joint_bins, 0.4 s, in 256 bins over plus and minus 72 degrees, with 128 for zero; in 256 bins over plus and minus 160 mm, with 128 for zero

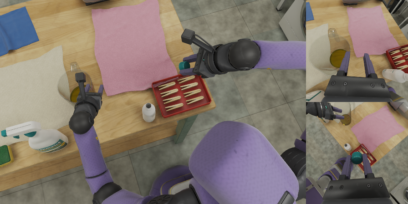R joints 124 41 -102 114 -81 53 -162, 377 -13 355, 41 49 -77, 82 -56 9, 26. L joints 22 33 2 96 -129 63 -20, 474 253 177, 77 -28 -58, -36 -93 -2, 34. Torso joints 463. Camera 96 175 994, 31 -11 -94, -31 -95 0

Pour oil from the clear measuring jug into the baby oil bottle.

128 128 128 128 128 128 128 1 137 126 123 123 111 132 141 128 128
